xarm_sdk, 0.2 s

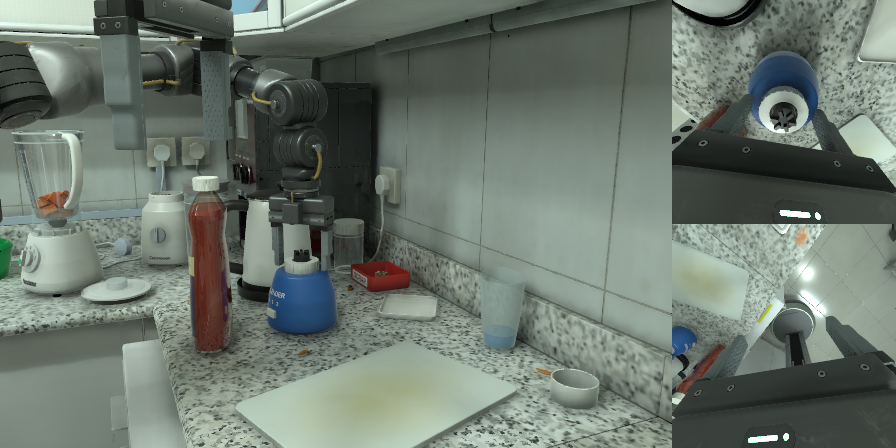R 527 -20 381, 0 0 -100, 0 -100 0, 110. L 420 541 122, 0 0 -100, 99 -10 0, 84. Base. Camera 771 -411 397, -28 94 -20, 96 29 0
right.set_servo_cartesian([526.5, -19.8, 381.2, 180.0, 0.0, 0.0])
right.set_gripper_position(850)
left.set_servo_cartesian([420.3, 540.8, 121.9, 179.9, 0.0, 84.2])
left.set_gripper_position(648)
base.move(0.0, 0.0, 0.0)

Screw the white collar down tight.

left.set_servo_cartesian([421.2, 539.6, 142.3, 179.9, 0.1, 83.8])
